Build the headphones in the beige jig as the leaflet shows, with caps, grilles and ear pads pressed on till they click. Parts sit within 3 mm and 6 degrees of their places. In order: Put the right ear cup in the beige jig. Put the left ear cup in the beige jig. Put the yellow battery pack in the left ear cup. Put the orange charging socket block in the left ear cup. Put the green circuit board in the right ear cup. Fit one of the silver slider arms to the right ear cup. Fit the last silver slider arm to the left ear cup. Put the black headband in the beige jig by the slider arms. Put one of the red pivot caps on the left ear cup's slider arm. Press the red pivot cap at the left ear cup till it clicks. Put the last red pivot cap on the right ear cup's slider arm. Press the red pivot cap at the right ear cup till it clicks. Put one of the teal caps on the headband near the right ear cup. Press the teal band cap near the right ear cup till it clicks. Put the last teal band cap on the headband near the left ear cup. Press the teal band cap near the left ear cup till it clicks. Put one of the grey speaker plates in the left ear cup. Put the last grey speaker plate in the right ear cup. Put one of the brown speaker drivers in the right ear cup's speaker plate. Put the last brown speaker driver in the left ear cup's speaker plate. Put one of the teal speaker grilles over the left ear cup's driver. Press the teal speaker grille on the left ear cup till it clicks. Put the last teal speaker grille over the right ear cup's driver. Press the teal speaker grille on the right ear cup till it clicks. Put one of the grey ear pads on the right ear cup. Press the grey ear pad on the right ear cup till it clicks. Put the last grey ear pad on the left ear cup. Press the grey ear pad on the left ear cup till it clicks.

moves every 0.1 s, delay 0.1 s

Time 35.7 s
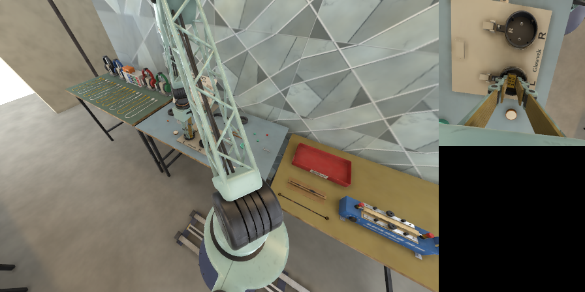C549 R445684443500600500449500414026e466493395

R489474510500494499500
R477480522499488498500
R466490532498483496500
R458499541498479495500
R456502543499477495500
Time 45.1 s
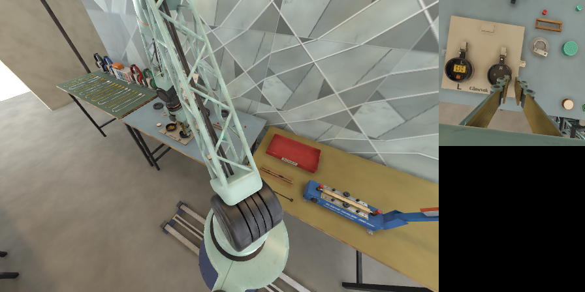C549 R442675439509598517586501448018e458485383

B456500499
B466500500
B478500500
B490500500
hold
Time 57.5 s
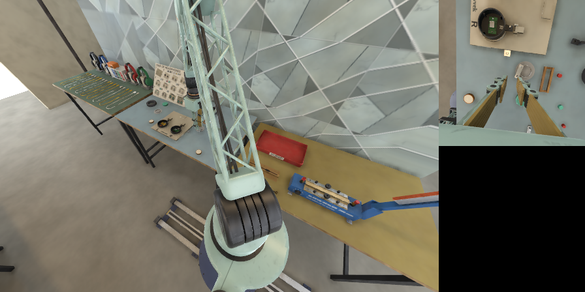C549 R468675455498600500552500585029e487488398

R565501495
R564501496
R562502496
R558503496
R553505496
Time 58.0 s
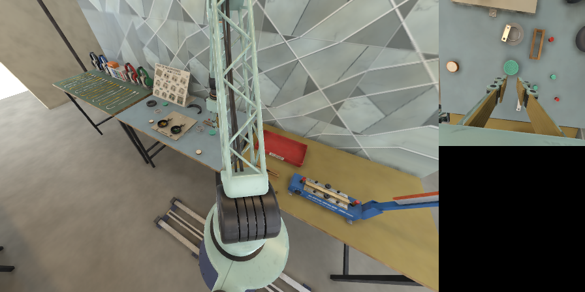C549 R501676453498600500552501585029e509486399

R544507497500501498500
R533509499
R519510499
R508509500
R502506500
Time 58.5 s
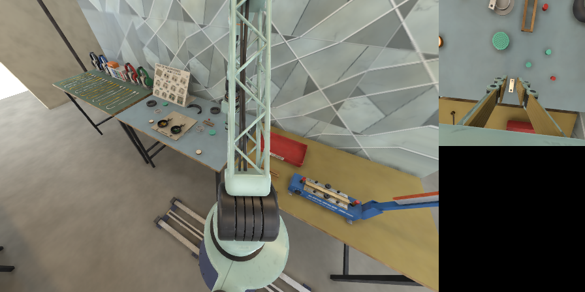C549 R519680451499600500553501585029e519489402

hold
hold
hold
R500507501
R500514501500499500500
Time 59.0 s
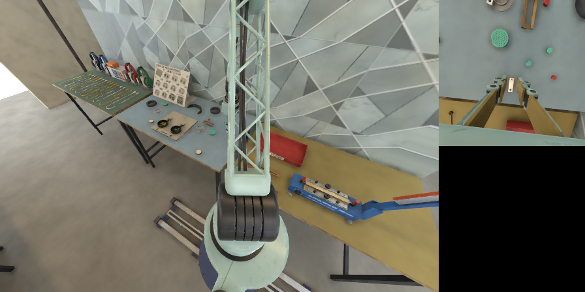C549 R519681451500600500553500585029e519490403

R500520501
R500519500
R500514500
R500509500
R500503500
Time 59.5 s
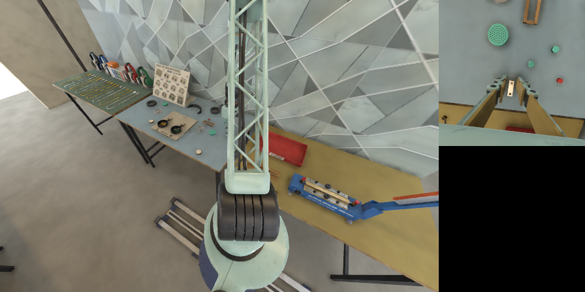C549 R519690452500600500552500585029e519496408

hold
hold
R500500500500500500482
hold
hold
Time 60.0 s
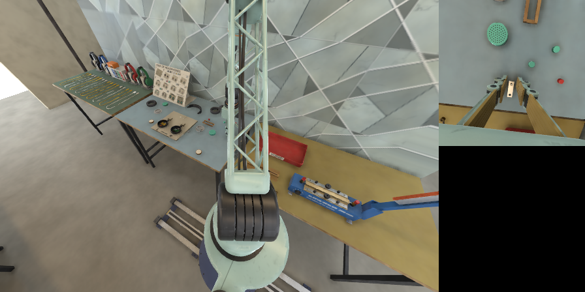C549 R519690452500600500552500585018e519496408

hold
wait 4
R500494500
R497487501500501500500
R484481505500508500500
R469480510500515500500
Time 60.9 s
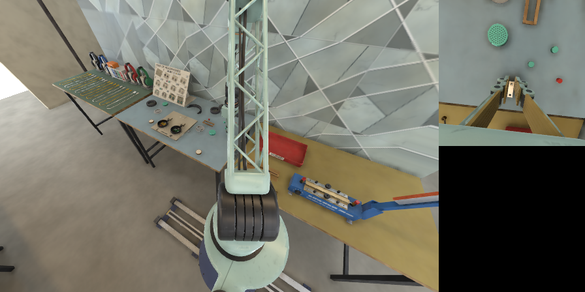C549 R518687452500600501554500584015e517493405

R456484514499521500500
R449488516499525500500
R442492518500528500500
R438493519501530501500
R436494520501532502500
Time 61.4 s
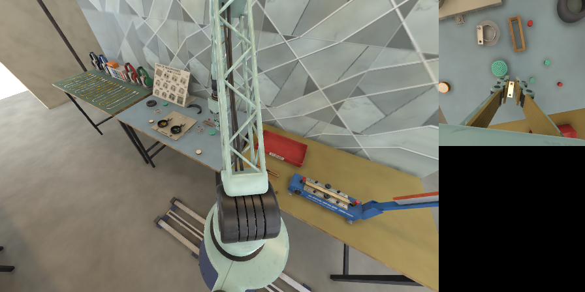C549 R493680460502600499584499554015e497492403

R435495520501532502500
R434496521501532502500
R435496521501532502500
R437496520501532502500
R438496519501531502500
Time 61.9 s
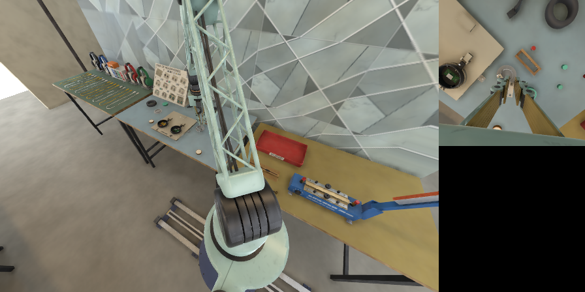C549 R459677471502600499600498498015e477498404

R442498518502528502500
R448500517502526502500
R457505514501522502500
R467508511501517502500
R481511506501509502500
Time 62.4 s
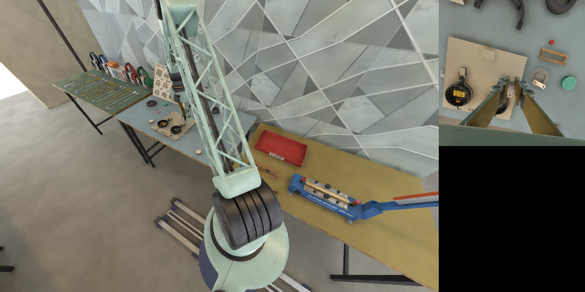C549 R432677479502600499588498453015e462508405

R494511503
R501507501501500502500
R502503500
hold
hold
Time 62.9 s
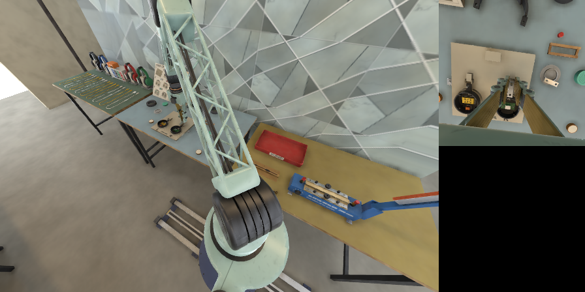C549 R429680480500600500586500448015e462509406

hold
hold
R500504500500501500500
R500507500
R500509500
R500508500
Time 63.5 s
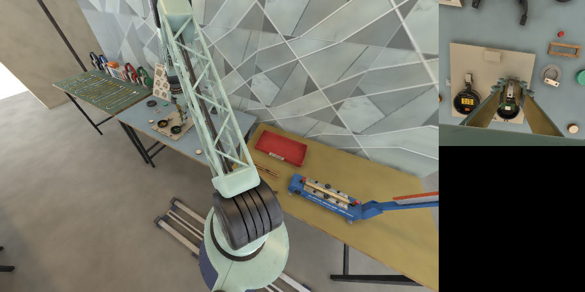C549 R429682480500600500585500448015e461511407

R500507500
R500506500
R500504500
hold
hold
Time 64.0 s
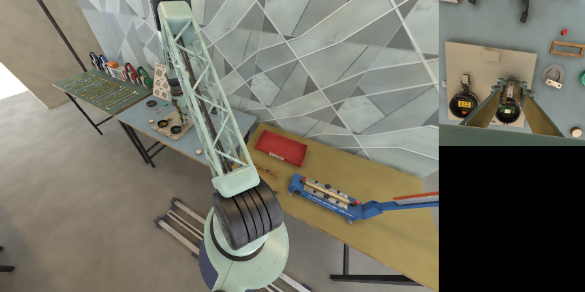C549 R429685480500600500585500448015e461512408

R500501500500500500510
R500501500500500500505
hold
hold
hold
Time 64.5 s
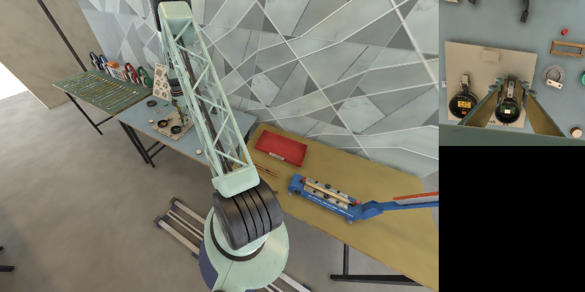C549 R429685480500600500585500448021e461512408

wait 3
R500493500
R501486500500499500500
R505480498500493500500
R510481496500485500503
R517488492500476500500
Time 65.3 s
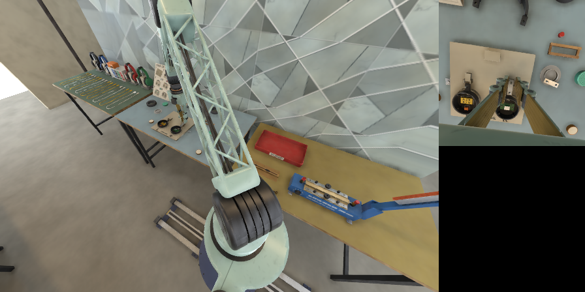C549 R431679479500600500589500454021e463507405

R521494490500469500500
R523499489499465500500
R524499489499464499500
R525499490500463499500
R525500489500463499500
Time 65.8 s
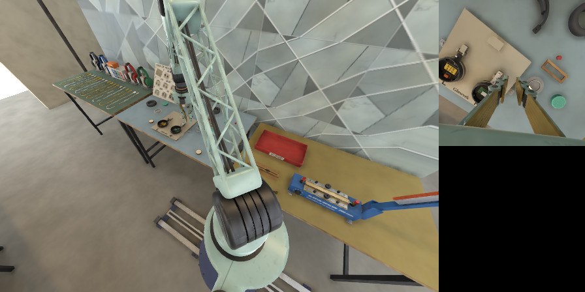C549 R442677474500600501599500511024e470501403

R523501490499466499500
R521501490499469499500
R518501492499473499500
R514503494500479499500
R509506496499486499500
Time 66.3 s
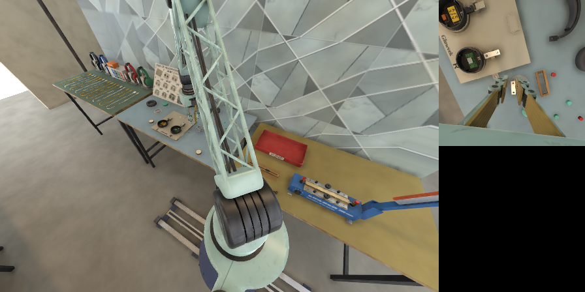C549 R453677470499600501578500563024e476497403

R505507497499493499500
hold
R500501500500500500500
hold
hold
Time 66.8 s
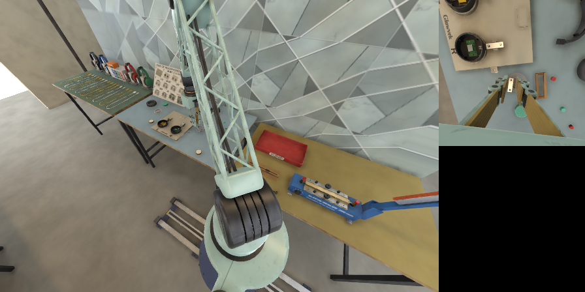C549 R455679469500600500571500570024e476498404

R499507500500499500500
R499513499
R499519500
R500518500
R500515500
